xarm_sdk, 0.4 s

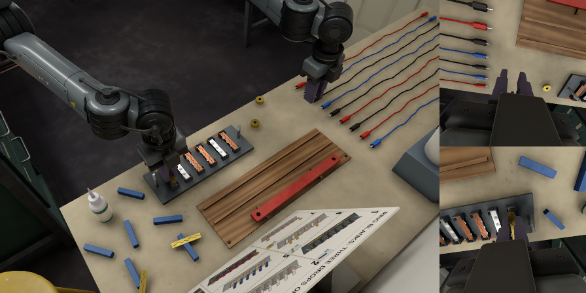R 320 -87 55, 0 1 -100, 15 -99 -1, 11. L 309 340 105, 0 0 -100, 15 -99 0, 22. Base. Camera 747 -177 710, -53 28 -80, 47 88 0
right.set_servo_cartesian([320.3, -86.9, 55.2, -179.7, 0.0, 8.4])
right.set_gripper_position(98)
left.set_servo_cartesian([309.1, 339.9, 104.8, -180.0, -0.2, 8.5])
left.set_gripper_position(198)
base.move(0.0, 0.0, 0.0)

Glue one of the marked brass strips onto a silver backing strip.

right.set_servo_cartesian([320.4, -86.9, 37.8, -180.1, -0.3, 8.4])
right.set_gripper_position(0)
left.set_servo_cartesian([309.3, 339.9, 104.8, -180.0, -0.2, 8.5])
base.move(-0.2, 0.2, 0.0)
